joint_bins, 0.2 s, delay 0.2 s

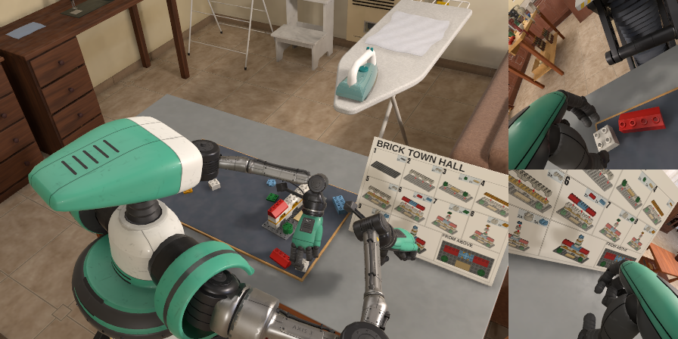R joints 72 65 -70 108 47 -68 60, 558 -290 102, 0 0 -100, 98 -22 0, 19, tips 17 23 106, 17 70 108, 6 43 74, -10 40 66, -21 39 60. L joints 83 4 -89 64 114 -87 -97, 418 -88 55, 0 -1 -100, 90 44 0, 43, tips 15 -18 124, 24 -76 125, 6 -76 125, -10 -40 66, -21 -39 59. Torso joints 242. Base. Camera -217 -744 1148, 46 61 -64, 75 -65 -8

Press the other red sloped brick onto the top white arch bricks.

128 128 128 128 128 128 128 50 128 128 128 128 128 128 128 128 128 128 128 128 128 128 128 125 127 127 125 126 130 126 113 128 128 128 128 128 128 128 128 128 128 128 128 128 128 128 128 128 128 128
